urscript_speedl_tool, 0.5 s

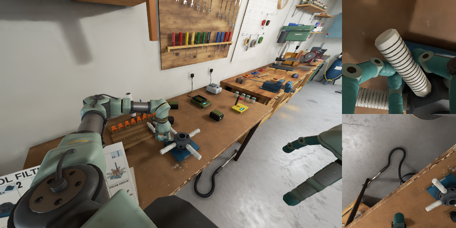R 301 254 109, 0 100 0, -79 0 62, 142, tips 0 -82 147, 71 41 147, -71 41 147. L -45 561 497, 2 100 -1, 20 0 98, 17, tips 0 26 146, 4 -11 140, -6 -10 140. Base. Head 38 36. Camera 628, 0 59 81, 100 0 0

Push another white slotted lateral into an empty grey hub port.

speedl(in_tool([0.000, 0.001, 0.000, 0.00, 0.00, 0.00]), a=5) # right
rq_move(0) # right
set_thumb([0.000, 0.000, 0.000]) # right
set_index([0.000, 0.000, 0.000]) # right
set_middle([0.000, 0.000, 0.000]) # right
speedl(in_tool([0.001, 0.000, 0.000, 0.00, 0.00, 0.00]), a=5) # left
rq_move(221) # left
set_thumb([0.000, 0.073, 0.040]) # left
set_index([0.046, -0.043, 0.042]) # left
set_middle([-0.047, -0.041, 0.043]) # left
set_base([0.000, 0.000, 0.002])
set_head([0.00, 0.00])
